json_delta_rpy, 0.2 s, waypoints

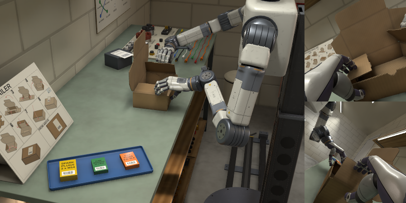R 487 -201 950, -1 76 -65, 0 65 76, 67, tips 15 5 124, 22 87 126, 4 88 126, -13 88 121, -28 90 109. L 438 19 917, 55 -18 -81, -83 -18 -52, 62, tips 15 -9 125, 21 -83 125, 4 -89 124, -13 -85 122, -28 -83 110. Base. Camera 100 1541 1704, 22 -85 -47, -97 -26 1

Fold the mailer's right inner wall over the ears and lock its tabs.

{"right": {"position": {"x": 0.0, "y": 26.2, "z": -19.8}, "rotation": {"roll": -9.0, "pitch": 0.0, "yaw": 0.0}, "thumb": {"thumb_x": 0.1, "thumb_y": 0.1, "thumb_z": 0.0}, "index": {"index_x": 0.2, "index_y": 1.2, "index_z": 0.0}, "middle": {"middle_x": 0.0, "middle_y": 0.2, "middle_z": 0.0}, "ring": {"ring_x": 0.3, "ring_y": 0.6, "ring_z": 0.6}, "little": {"little_x": 0.0, "little_y": 0.2, "little_z": 0.0}}, "left": {"position": {"x": 1.3, "y": -0.2, "z": -8.4}, "rotation": {"roll": -0.9, "pitch": 1.3, "yaw": -0.6}, "grip": 0.60, "thumb": {"thumb_x": 0.2, "thumb_y": 0.2, "thumb_z": -0.6}, "index": {"index_x": -0.1, "index_y": 0.3, "index_z": 0.0}, "middle": {"middle_x": -0.4, "middle_y": 5.9, "middle_z": 0.6}, "ring": {"ring_x": 0.1, "ring_y": 1.5, "ring_z": 0.1}, "little": {"little_x": -0.1, "little_y": 0.2, "little_z": 0.0}}, "base": {"forward": -0.1, "left": 0.4, "turn_left": 0.0}}
